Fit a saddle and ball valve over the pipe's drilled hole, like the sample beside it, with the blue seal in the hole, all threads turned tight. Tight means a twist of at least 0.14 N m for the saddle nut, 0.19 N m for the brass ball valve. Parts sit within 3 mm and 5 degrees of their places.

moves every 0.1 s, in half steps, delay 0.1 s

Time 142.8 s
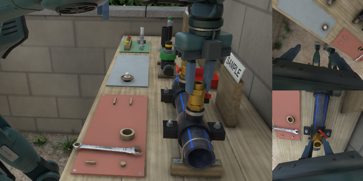C525 R537565385499600500595501530032e483502333 L471541498501600499530499405110e415505545

R500500500502582498500
R500500500502534498500
hold
hold
R500500500502500498511
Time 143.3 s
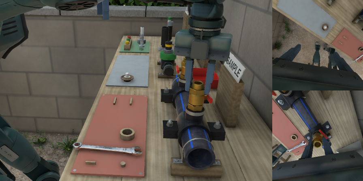C525 R536565385499600500593500462032e482501334 L471541498501600499530499405110e415505545

hold
hold
hold
R500498500500484500500
R500500500500440500500
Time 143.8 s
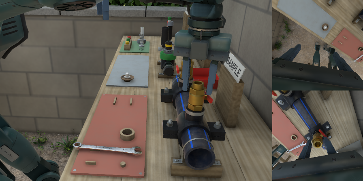C525 R536565384500600500593500463043e482501333 L471541498501600499530499405110e415505545

R500500500500402500500e500500500
R500500500498388500500
R500500500498386498500
R500500500500384500500
R500502498500384500500
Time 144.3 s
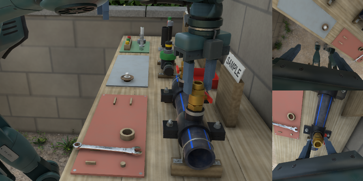C525 R536565384500600500587500549043e482502333 L471541498501600499530499405110e415505545

R500500500500386500500
R500500502498386500500
R500500500498384498500e500504498
R500500500500384498500
R500500500500386500500
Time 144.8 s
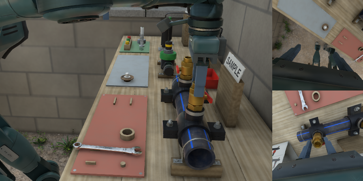C525 R536565384500600500500500600043e483505332 L471541498501600499530499405110e415505545

R500500500500386500500
R500500500498386500500
R500500500498384500500e500502500
R500500500500384500500
R500500500500386500500
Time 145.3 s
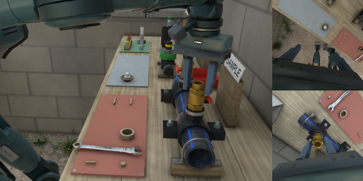C525 R536565385500600500414500550043e483507332 L471541498501600499530499405110e415505545

R500502500500386500500
R500500500500384500500e500502500
R500500500498384500500
R500498500498402498478
R500500500500446500500
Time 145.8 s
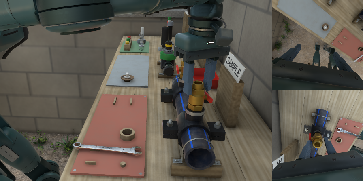C525 R536565385500600499413500451041e483508332 L471541498501600499530499405110e415505545

hold
R500502500500498500500
R500502500500516500500
R500502500500556500500
R500502500500592500500
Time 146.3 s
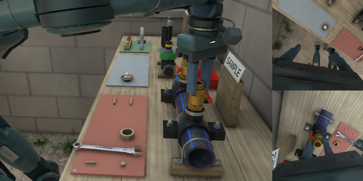C525 R537565385500600500416500446032e483509332 L471541498501600499530499405110e415505545

R500502500502606500500e498488500
R500502500502608500500
R500502500502610500500
R500502500502610500500
R500502500502608500500
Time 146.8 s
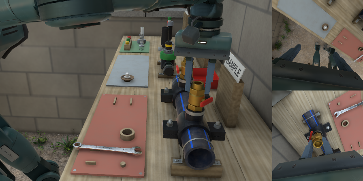C525 R536565385500600499404500529032e483507332 L471541498501600499530499405110e415505545

R500502500502608500500
R500502500502608500500
R500502500504608499500e495490497
R500502500504608497500
R500502500502608498500
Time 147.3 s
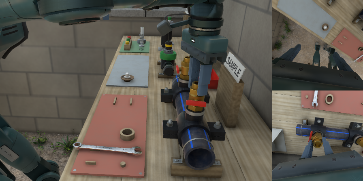C525 R536565385500600499481500598032e483506332 L471541498501600499530499405110e415505545

R500502500502608500500
R500502500502600500500
R500502500502578500500
R500502500502560500500
R500502498502552500500e495492497
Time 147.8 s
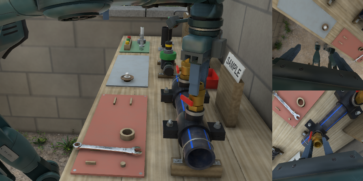C525 R536565385499600499561501579032e483504333 L471541498501600499530499405110e415505545

R500502498502550498500
R500502498502550498500
R500502498502544498500
R500502498502526500500
hold
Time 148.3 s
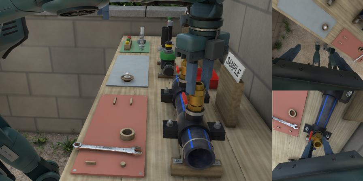C525 R536565385500600499587501549032e483503333 L471541498501600499530499405110e415505545

hold
R500502498502502500519
hold
hold
hold
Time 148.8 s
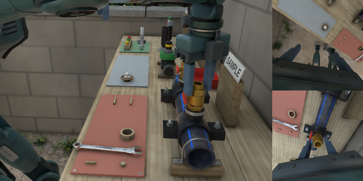C525 R536565384499600500588501547048e483503333 L471541498501600499530499405110e415505545

R500492502
R500478502
R498460500
R487438496
R474428492
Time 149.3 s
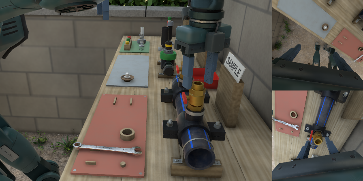C525 R536561385500600500588500547051e482501333 L471541498501600499530499405110e415505545

R454434487
R436448479
R426460477e460486451
R424470477
R424478477
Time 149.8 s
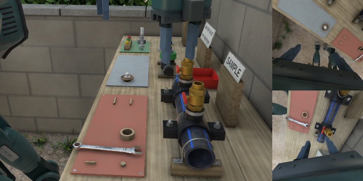C525 R523545381500600501588500547051e474496324 L471541498501600499530499405110e415505545

R434484480
R453490485
R474496492
R490498498498500500500
hold
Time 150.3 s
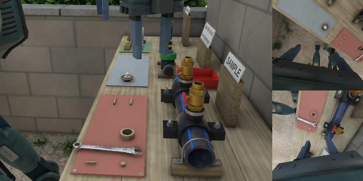C525 R509541376500600500588500547051e467498315 L471541498501600499530499405110e415505545

R500500500500500500500
hold
hold
hold
hold
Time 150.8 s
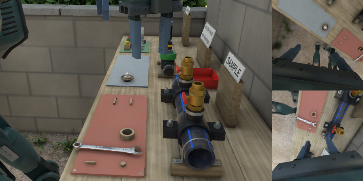C525 R508541376500600500588500547051e467498314 L471541498501600499530499405110e415505545

hold
hold
hold
hold
hold
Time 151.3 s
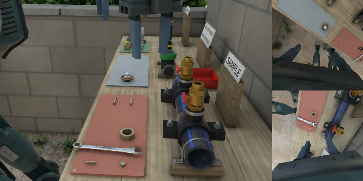C525 R508541376500600500588500547051e467498314 L471541498501600499530499405110e415505545

done
